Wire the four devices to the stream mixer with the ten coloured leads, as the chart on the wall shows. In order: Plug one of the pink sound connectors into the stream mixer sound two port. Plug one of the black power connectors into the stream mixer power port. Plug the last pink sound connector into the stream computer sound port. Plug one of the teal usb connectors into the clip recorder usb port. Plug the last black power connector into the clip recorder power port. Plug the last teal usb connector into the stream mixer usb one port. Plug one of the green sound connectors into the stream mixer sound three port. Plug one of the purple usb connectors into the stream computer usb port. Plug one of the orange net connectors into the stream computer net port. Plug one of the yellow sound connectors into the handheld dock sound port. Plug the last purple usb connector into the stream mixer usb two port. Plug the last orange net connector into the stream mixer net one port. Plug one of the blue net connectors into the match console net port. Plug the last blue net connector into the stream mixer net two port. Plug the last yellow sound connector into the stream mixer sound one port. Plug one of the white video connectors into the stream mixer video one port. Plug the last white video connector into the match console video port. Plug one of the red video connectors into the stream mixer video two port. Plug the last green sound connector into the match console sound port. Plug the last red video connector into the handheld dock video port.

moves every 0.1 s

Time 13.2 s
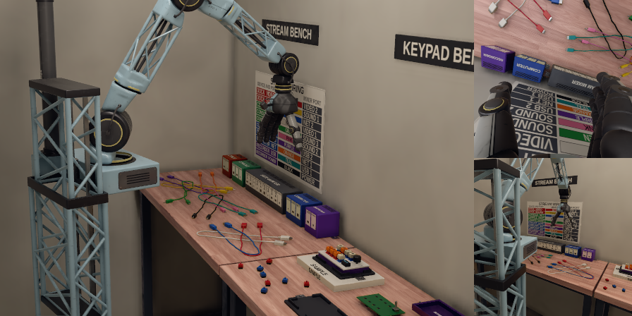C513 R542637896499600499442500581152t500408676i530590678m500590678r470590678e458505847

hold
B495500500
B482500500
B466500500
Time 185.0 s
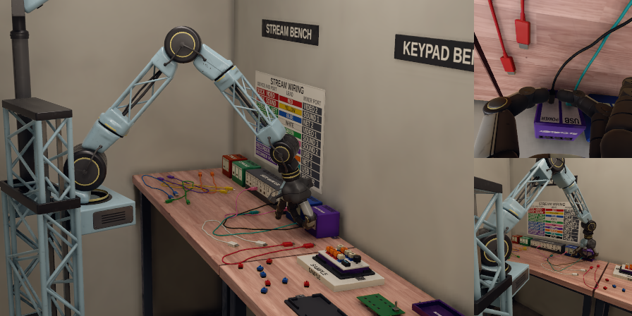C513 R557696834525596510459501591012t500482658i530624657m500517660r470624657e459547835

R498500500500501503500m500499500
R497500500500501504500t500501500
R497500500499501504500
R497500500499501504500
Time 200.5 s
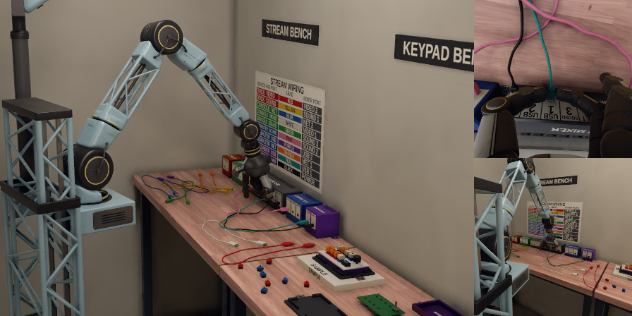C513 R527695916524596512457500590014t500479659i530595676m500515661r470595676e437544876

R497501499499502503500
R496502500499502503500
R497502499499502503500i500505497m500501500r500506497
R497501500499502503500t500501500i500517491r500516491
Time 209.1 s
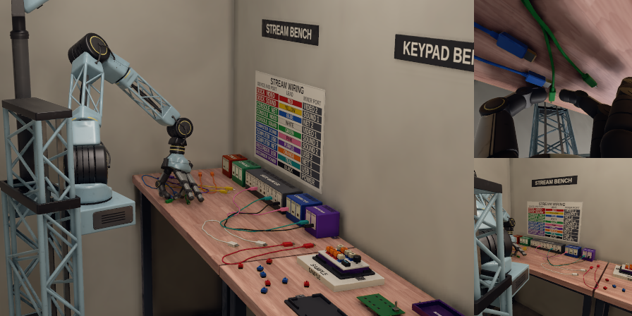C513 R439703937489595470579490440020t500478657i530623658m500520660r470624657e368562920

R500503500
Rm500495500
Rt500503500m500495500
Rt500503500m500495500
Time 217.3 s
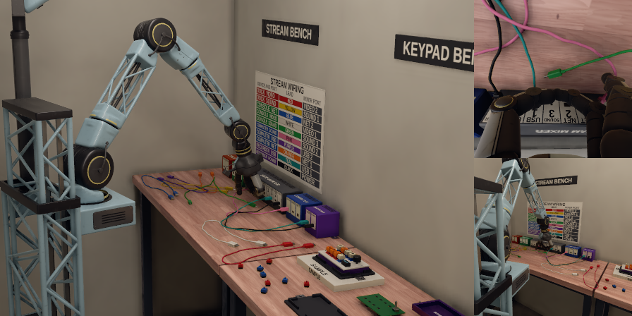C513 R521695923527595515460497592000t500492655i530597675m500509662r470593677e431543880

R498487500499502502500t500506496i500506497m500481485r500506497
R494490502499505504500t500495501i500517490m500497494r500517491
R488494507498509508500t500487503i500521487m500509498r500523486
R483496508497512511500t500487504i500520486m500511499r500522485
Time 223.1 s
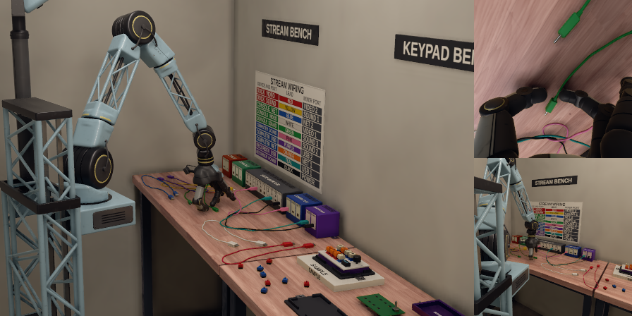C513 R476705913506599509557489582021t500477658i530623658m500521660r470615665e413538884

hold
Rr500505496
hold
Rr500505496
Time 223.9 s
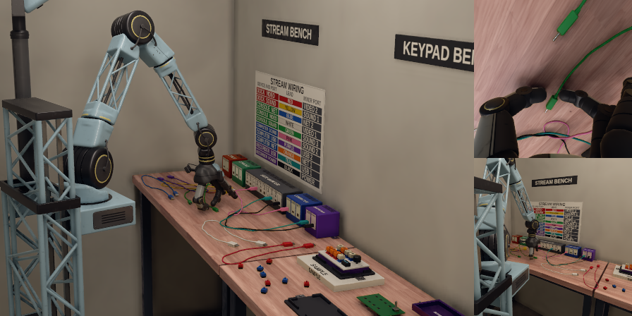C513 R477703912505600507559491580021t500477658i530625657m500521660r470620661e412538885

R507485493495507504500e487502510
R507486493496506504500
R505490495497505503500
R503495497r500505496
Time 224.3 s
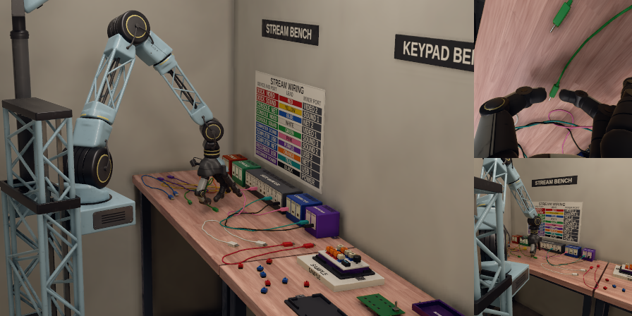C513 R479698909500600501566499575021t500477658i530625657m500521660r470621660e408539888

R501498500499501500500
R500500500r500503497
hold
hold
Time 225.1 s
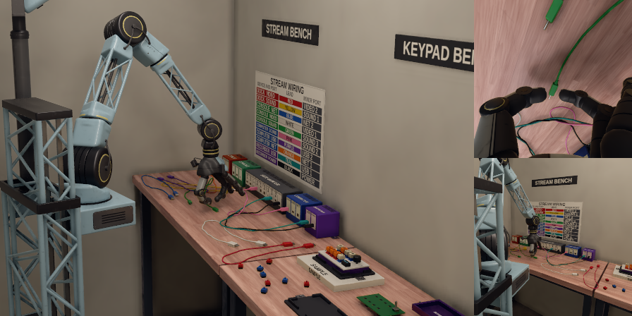C513 R480698909506600497572498569021t500477658i530625657m500521660r470625657e405540891

R499505503495511490500
R500505504494512490500
R501506504493512490500
R501506504493512490500
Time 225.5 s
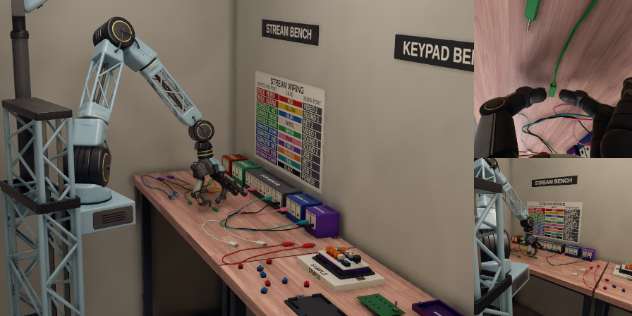C513 R481700910518597486582493557021t500477658i530625657m500521660r470625657e393545902

R500506504493510492500
R500505503495507494500
R501508501497504496500
R501510499
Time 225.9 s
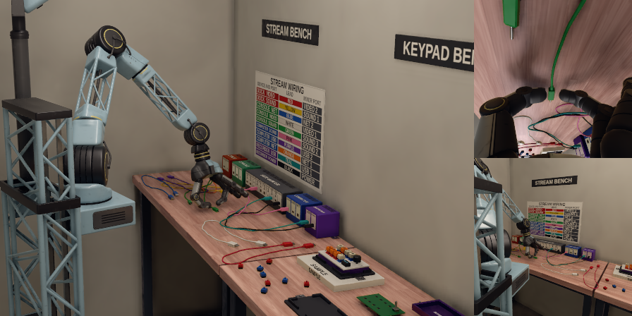C513 R481703911524595478586489549021t500477658i530625657m500521660r470625657e384554913

R500508499
hold
R499500500500500500500
Rt500503500m500496500
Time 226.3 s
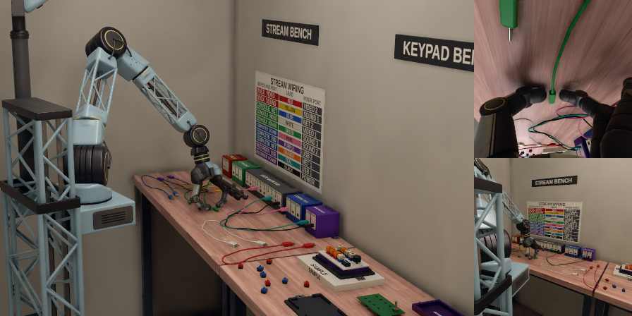C513 R481704911524595478586489549020t500477658i530625657m500521660r470625657e384555914

R500500500t500505500m500495500
Rm500495500
Rt500504500m500495500
Rt500503500m500495500
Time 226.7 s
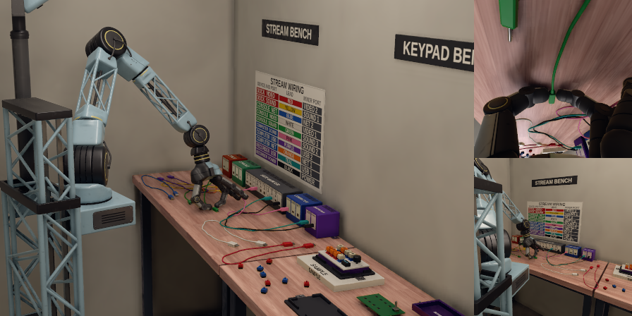C513 R481704911524595478586489549010t500482658i530625657m500515660r470625657e384555915

Rt500503500m500495500
Rt500499499m500498499
Rt500506496i500496503m500488493r500496503
Rt500513492i500493506m500479486r500493506
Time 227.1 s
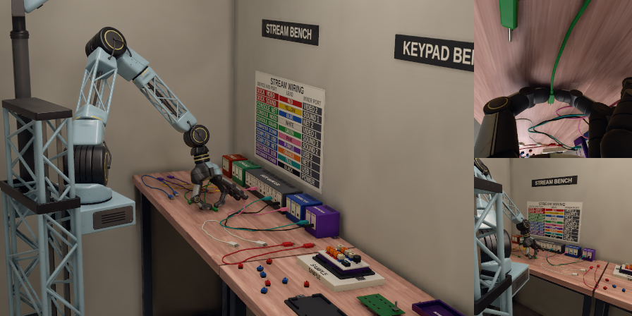C513 R481704911524595478586489549006t500482657i530623659m500511659r470622659e384555915

Rt500517490i500493506m500473482r500493506
R500496500t500517490i500492506m500475483r500492506
R500489500i500492506r500492506
R500481500t500518489i500492506m500474482r500492506
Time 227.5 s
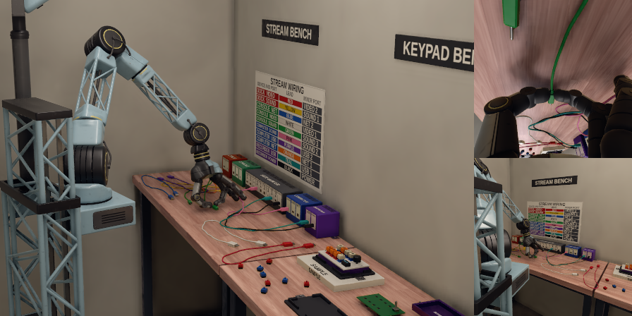C513 R481701911524595478586489549005t500483658i530613666m500511660r470613666e383554914

R500476500i500492505r500492505
R501476500i500492505r500492505e488492491
R500480500t500518489i500492505m500473481r500492505e489494494
R500487500i500492505r500492505e494496496
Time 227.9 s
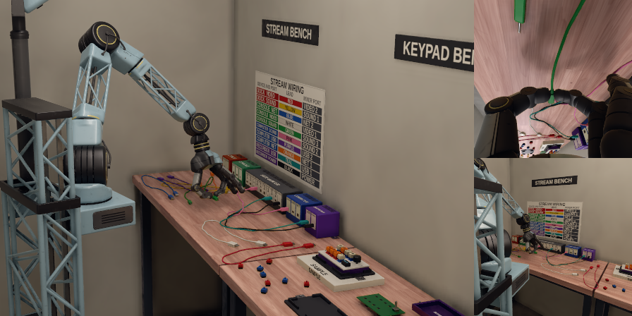C513 R481692911524595478586489549004t500484658i530604672m500511660r470604672e379551910

Ri500492504r500492504
hold
hold
Ri500497501r500497501
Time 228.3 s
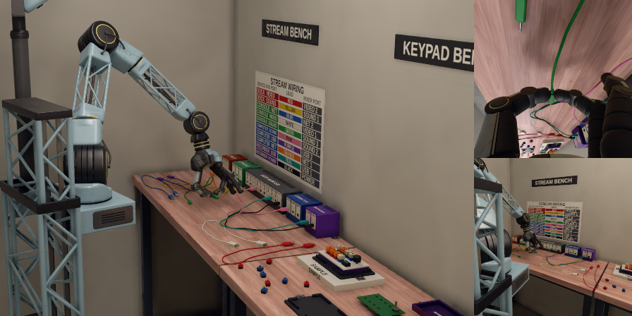C513 R481692911524595478586489549004t500484658i530597675m500511660r470597675e378550909

R505497500499500501500
R512494502499500502500
R521492503498492503500
R528492503498478503500
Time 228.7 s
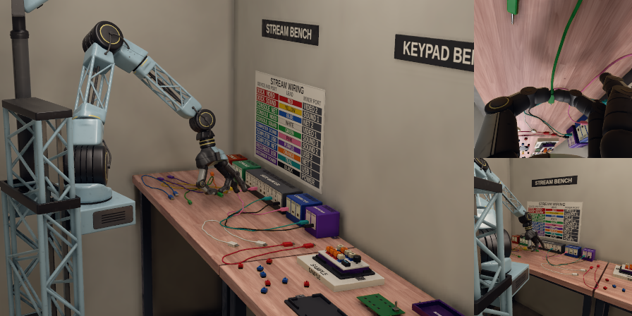C513 R485690912522595477585493553004t500484658i530595676m500511660r470595676e382550909

R530494502499467502500
R527497501500463501500
R523498501500463500500
R520498501500466499500
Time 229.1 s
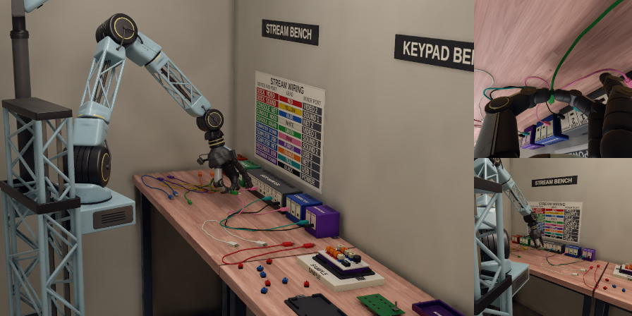C513 R498689913529595490544496590004t500484658i530595676m500511660r470595676e396542898

R518499501501469499500e526487472
R517500500501471499500e524491477
R517500501500472499500e524493478
R517500500500473500500e526494478
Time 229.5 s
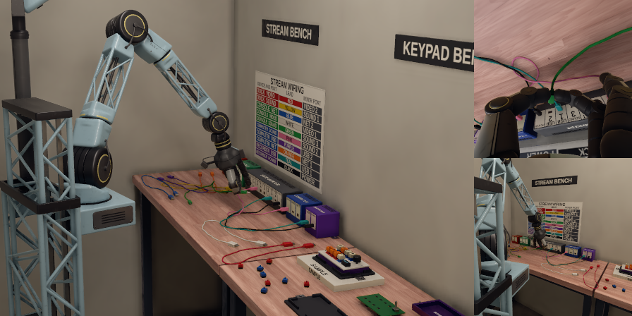C513 R505689914531595503504496600004t500484658i530595676m500511660r470595676e407538888

R517500500501473500500e527495478
R518501501501474500500e529497479
R523506503500476500500e534503484
R527512506500479500500e537509491
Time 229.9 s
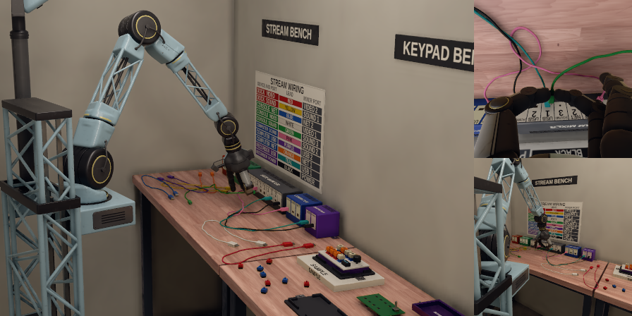C513 R513690915527595514469496595004t500484658i530595676m500511660r470595676e419538880

R524514506501486500500e531512498
R517512505501494500500e521510502
R508508503e512506502
R504503502
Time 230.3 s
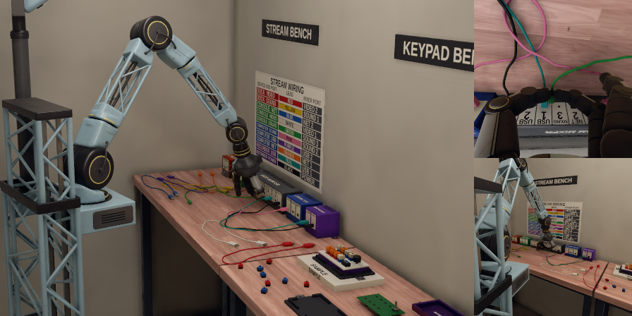C513 R519695917526595516460495592004t500484658i530595676m500511660r470595676e428542881

hold
hold
hold
R499500503501499500500
R499500506503499501500
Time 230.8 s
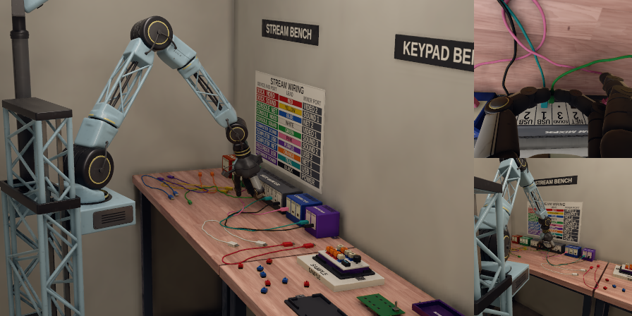C513 R519695917526595517460494592004t500484658i530595676m500511660r470595676e429542880

R499500508504499501500
R498500508504499502500
R498499508504498502500
R499499507504499501500
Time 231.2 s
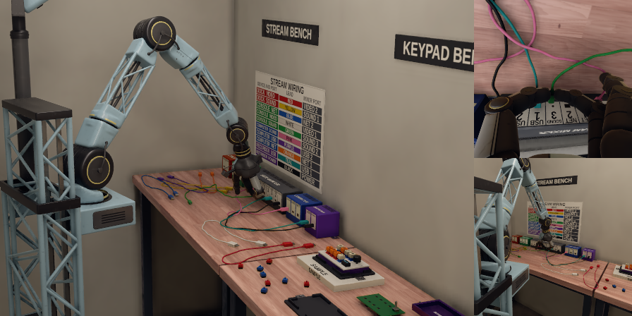C513 R518695921523595523459489590004t500484658i530595676m500511660r470595676e432542877

hold
hold
hold
hold
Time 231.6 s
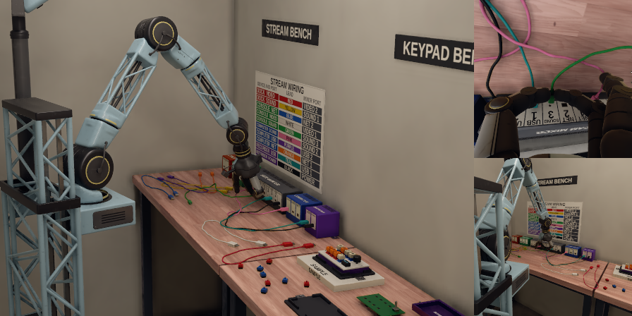C513 R518695922523594525459487590004t500484658i530595676m500511660r470595676e433541875

hold
hold
R504502501500499501500
R507503502
R508503502
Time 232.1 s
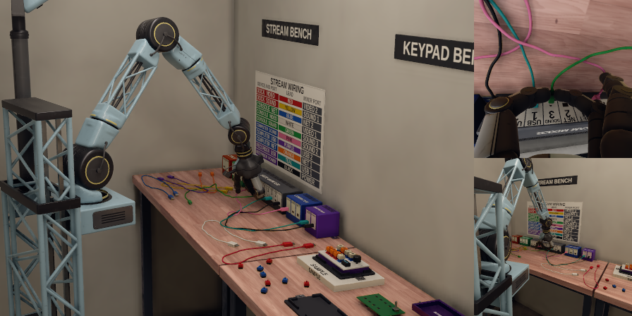C513 R520696922522594525458486590004t500484658i530595676m500511660r470595676e435542875

R505502502500499500500
R503501502
R503502502
R503501502
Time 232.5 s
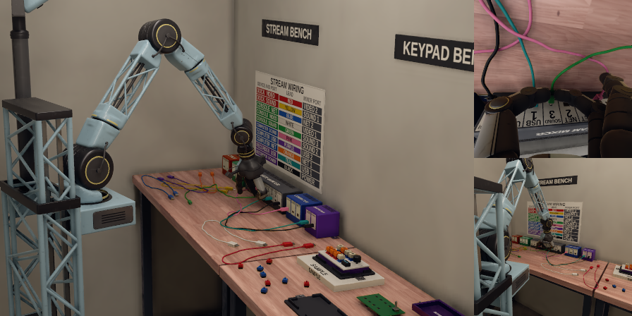C513 R521696923522594525457486589004t500484658i530595676m500511660r470595676e436543876

R504500501
R505500501
R505500501
R504500501
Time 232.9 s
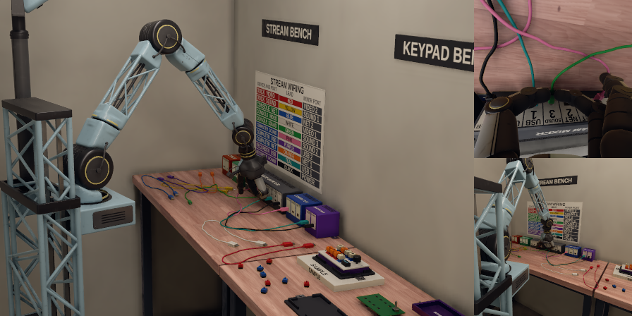C513 R522696923522594525457486589004t500484658i530595676m500512660r470595676e437544876

hold
hold
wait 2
R504501501501500500500
R506501502
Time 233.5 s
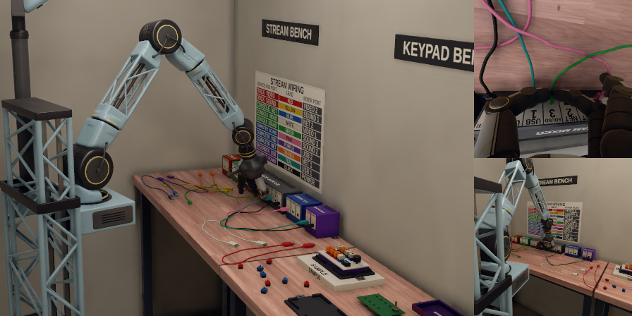C513 R523696923522594525458486590004t500484658i530595676m500512660r470595676e437544876

hold
hold
hold
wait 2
R506502502t500515491i500499501m500476485r500499501
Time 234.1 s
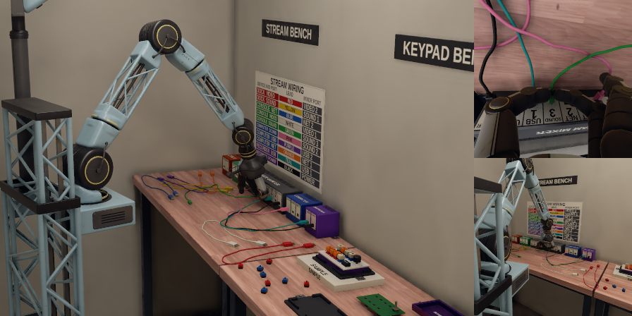C513 R523696924522594525458486590004t500484658i530595676m500512660r470595676e437544877

R507501502t500513492m500479487r500498501
R504501501t500510494i500507497m500484491r500506497
R501500500t500503497i500517491m500495496r500517491
Rt500499499i500528482m500503499r500529481
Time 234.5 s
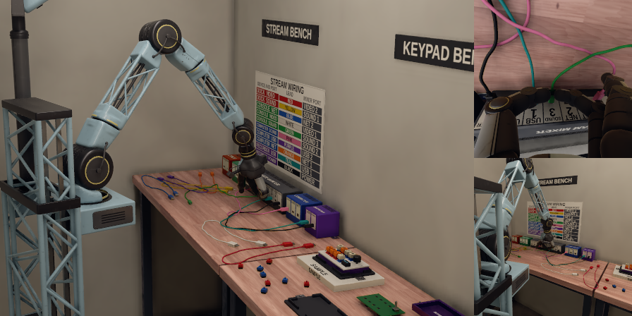C513 R523696924523594525458486590005t500484658i530600674m500512660r470601674e436544876

Rt500498500i500524483m500504500r500523484
Ri500521483m500503500r500515489
Ri500511490m500502500
R500500500500499501500t500498501i500504496m500501500
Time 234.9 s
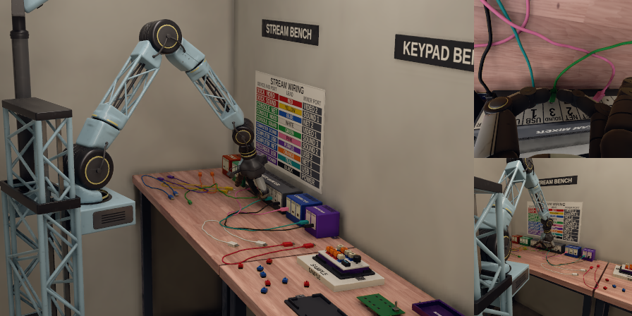C513 R523696924522594525458486590009t500483657i530626656m500516660r470624657e437544876

R499500500498500501500i500499501
R498501500497500502500t500498501m500499500
R497501501497500502500t500498501
R498500500497501502500t500499500
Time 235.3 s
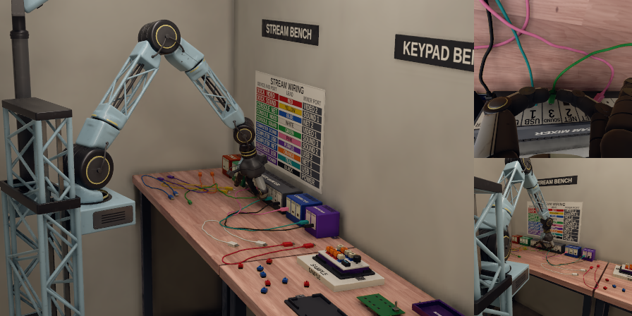C513 R522696924520595522458488590011t500482658i530625656m500516660r470625657e435545879

R498500500497501502500t500501500
R498500501497500502500t500501500
R499501500497500502500
R499500500497500502500
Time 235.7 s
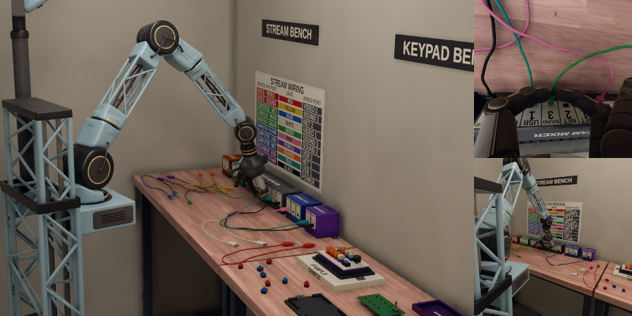C513 R522696924518597518459491591010t500482658i530625657m500515660r470625657e433546883

R498500501497501502500
R498500501497501502500
R498500500497501502500
R498500500497500502500
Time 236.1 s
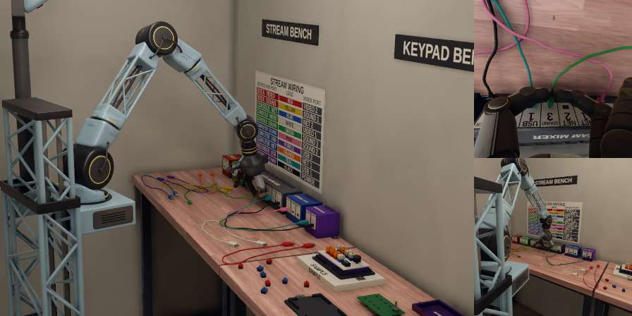C513 R521696924515598514460493592010t500482658i530625657m500515660r470625657e432547886

R498500500
R499500500499500501500
hold
hold
